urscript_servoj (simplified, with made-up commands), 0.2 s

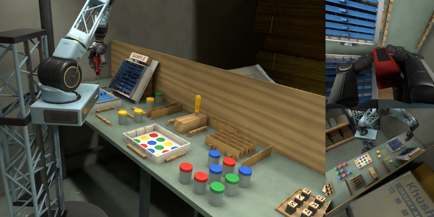R joints -64 42 38 90 -25 49 -29, 50 763 220, -9 13 -99, -72 68 16, 36, tips 0 -26 174, 30 25 179, 0 33 179, -30 -2 173. Torso joints 564. Base. Camera 480 -1136 672, 2 93 -37, 100 0 6
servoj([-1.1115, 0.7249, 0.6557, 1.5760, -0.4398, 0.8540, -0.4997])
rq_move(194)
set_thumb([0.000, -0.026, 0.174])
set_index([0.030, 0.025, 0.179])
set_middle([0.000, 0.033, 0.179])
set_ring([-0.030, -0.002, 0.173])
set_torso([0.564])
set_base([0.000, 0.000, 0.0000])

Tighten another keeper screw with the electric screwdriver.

servoj([-1.1143, 0.7323, 0.6518, 1.5763, -0.4433, 0.8469, -0.4981])
rq_move(219)
set_thumb([0.000, -0.006, 0.167])
set_index([0.030, 0.011, 0.175])
set_middle([0.000, 0.013, 0.174])
set_ring([-0.030, -0.001, 0.174])
set_base([0.000, 0.000, -0.0003])
